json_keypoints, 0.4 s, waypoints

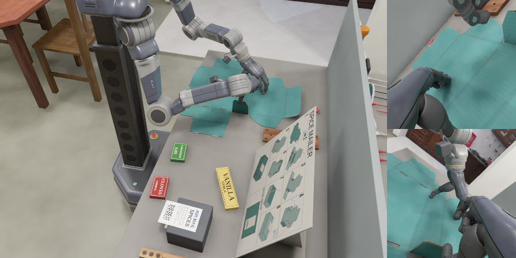R 448 -87 88, 5 25 -97, 19 95 26, 30, tips 16 16 107, 16 78 107, 6 44 74, -10 40 66, -21 39 60. L 476 57 15, 4 -1 -100, -93 36 -4, 96, tips 14 11 122, 21 -106 124, 4 -106 126, -13 -107 122, -28 -104 102. Base. Camera 466 -1131 942, -15 68 -72, 98 20 -1
{"right": {"points": [441.5, -118.0, 203.6, 443.2, -110.9, 81.2, 452.5, -63.9, 94.1], "thumb": [15.8, 15.9, 107.1], "index": [16.0, 77.7, 107.4], "middle": [6.2, 43.5, 73.9], "ring": [-9.8, 40.1, 66.2], "little": [-21.4, 39.2, 59.5]}, "left": {"points": [472.3, 57.7, 135.3, 422.4, 77.6, 13.3, 530.6, 36.1, 17.4], "thumb": [14.4, 10.8, 122.3], "index": [21.1, -105.7, 124.2], "middle": [4.0, -106.2, 126.0], "ring": [-12.5, -106.9, 121.6], "little": [-28.1, -104.4, 102.2]}, "base": [0.0, 0.0, 0.000]}

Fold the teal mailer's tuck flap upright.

{"right": {"points": [451.6, -114.2, 207.3, 451.5, -111.9, 84.7, 463.2, -64.6, 95.8], "thumb": [15.6, 15.7, 107.1], "index": [15.8, 77.7, 107.3], "middle": [6.3, 43.0, 74.4], "ring": [-9.9, 40.3, 65.5], "little": [-21.3, 38.4, 60.0]}, "left": {"points": [475.9, 58.5, 120.3, 421.9, 78.3, 0.1, 530.7, 38.2, 0.6], "thumb": [19.5, 7.8, 123.4], "middle": [2.3, -109.4, 126.3]}, "base": [0.0, 0.1, 0.000]}
